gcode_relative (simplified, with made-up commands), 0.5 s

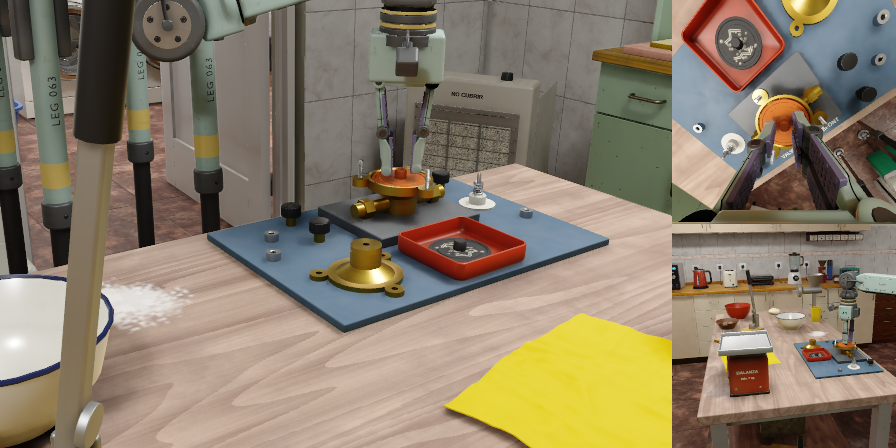R 675 54 88, 0 0 -100, -71 -70 0, 21. Camera 1341 -631 371, -70 61 -36, 65 76 2

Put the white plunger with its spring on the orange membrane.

G91 G1 X6.0 Y26.6 Z27.6 A0.0 B0.0 C0.0 S31.7
